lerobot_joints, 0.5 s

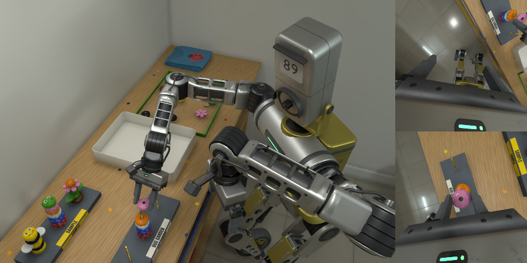R joints 92 34 -92 99 -100 61 24, 522 -47 172, 36 35 -87, 70 -71 0, 44. L joints 152 40 -119 101 136 -98 52, 358 186 400, 0 0 -100, 0 -100 0, 110. Torso joints 356. Base. Camera 563 589 1069, -24 -69 -69, -95 33 1
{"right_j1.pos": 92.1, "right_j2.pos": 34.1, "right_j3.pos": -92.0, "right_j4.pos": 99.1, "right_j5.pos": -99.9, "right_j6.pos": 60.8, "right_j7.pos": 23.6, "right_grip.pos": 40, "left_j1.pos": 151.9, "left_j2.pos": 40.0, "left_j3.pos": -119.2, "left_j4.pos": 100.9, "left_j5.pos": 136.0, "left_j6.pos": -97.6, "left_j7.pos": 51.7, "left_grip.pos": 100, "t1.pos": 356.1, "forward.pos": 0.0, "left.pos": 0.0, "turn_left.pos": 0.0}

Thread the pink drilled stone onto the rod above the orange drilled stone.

{"right_j1.pos": 90.8, "right_j2.pos": 29.9, "right_j3.pos": -92.2, "right_j4.pos": 93.3, "right_j5.pos": -100.2, "right_j6.pos": 59.7, "right_j7.pos": 22.0, "right_grip.pos": 33, "left_j1.pos": 151.9, "left_j2.pos": 40.0, "left_j3.pos": -119.2, "left_j4.pos": 100.9, "left_j5.pos": 136.0, "left_j6.pos": -97.6, "left_j7.pos": 51.7, "left_grip.pos": 100, "t1.pos": 356.1, "forward.pos": 0.0, "left.pos": -0.1, "turn_left.pos": 0.0}
